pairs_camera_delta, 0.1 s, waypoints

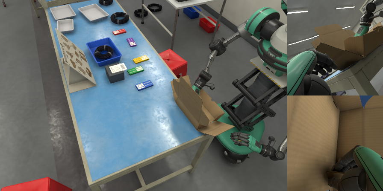R 270 52 1310, -61 47 64, -11 75 -65, 0, tips 14 40 125, 20 52 124, 4 51 125, -12 51 121, -28 50 110. L 540 259 1169, -76 6 64, 48 73 49, 68, tips 15 -4 125, 21 -86 126, 4 -88 125, -12 -88 121, -27 -91 109. Base. Camera 1794, 1 -65 -76

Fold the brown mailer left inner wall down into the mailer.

R: position x=+0 y=+11 z=+16 rotation rx=+1.1 ry=+1.0 rz=-1.1 thumb thumb_x=+5 thumb_y=+33 thumb_z=-16 index index_x=+0 index_y=-12 index_z=-5 middle middle_x=+0 middle_y=-7 middle_z=-3 ring ring_x=+1 ring_y=-3 ring_z=-1 little little_x=+0 little_y=-2 little_z=-1 | L: position x=-37 y=+8 z=-8 rotation rx=+3.6 ry=-0.3 rz=-0.3 grip=-4 thumb thumb_x=+0 thumb_y=-3 thumb_z=+0 index index_x=+0 index_y=-2 index_z=+0 middle middle_x=+0 middle_y=+1 middle_z=+0 little little_x=+0 little_y=+1 little_z=+0 | base forward=+0 left=+0 turn_left=+0.0
